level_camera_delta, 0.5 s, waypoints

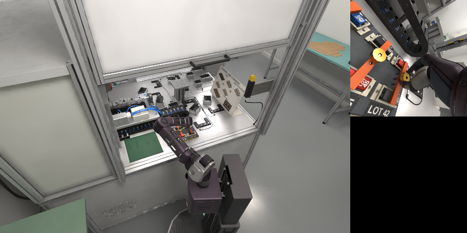R 114 1185 1120, 31 95 9, -22 -2 98, 10, tips 12 23 105, 13 55 105, 5 38 53, -9 36 47, -19 36 42. Base. Camera 1252, 0 69 72, 100 0 0

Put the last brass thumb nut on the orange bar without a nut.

R500501500500500500515t500490500i500510500m500500506r501498504l501498504 B500500500
